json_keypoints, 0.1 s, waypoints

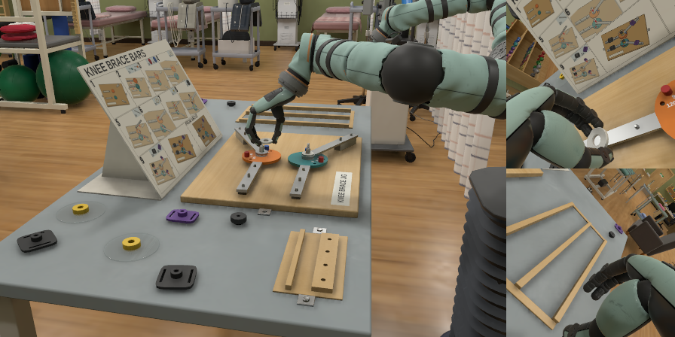R 493 -481 120, 0 0 -100, 100 0 0, 42, tips 13 12 105, 18 67 105, 3 67 105. L 674 122 102, 0 0 -100, -92 -40 0, 21, tips 13 -22 104, 21 -55 105, 5 -56 105. Base. Camera 482 1092 432, 21 -90 -37, -98 -22 -1
{"right": {"points": [493.3, -480.8, 240.3, 462.0, -480.6, 120.4, 524.0, -480.7, 120.3], "thumb": [12.6, 12.1, 104.7], "index": [17.8, 66.7, 105.4], "middle": [3.2, 66.8, 105.1]}, "left": {"points": [673.9, 121.8, 221.7, 655.1, 113.7, 101.7, 692.7, 130.2, 101.7], "thumb": [12.9, -21.6, 104.3], "index": [20.6, -54.6, 105.1], "middle": [5.3, -56.1, 105.2]}, "base": [0.0, 0.0, 0.000]}

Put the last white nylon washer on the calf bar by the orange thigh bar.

{"right": {"points": [493.0, -480.1, 240.2, 462.0, -479.8, 120.3, 523.5, -480.4, 120.1], "thumb": [12.7, 12.4, 104.7], "index": [18.2, 66.1, 105.4], "middle": [3.3, 66.9, 105.0]}, "left": {"points": [691.2, 77.4, 221.9, 679.5, 71.9, 101.8, 704.2, 82.8, 101.9], "thumb": [13.7, -31.5, 101.8], "index": [19.4, -51.3, 105.3], "middle": [5.2, -51.1, 103.4]}, "base": [-0.9, 0.3, -0.001]}
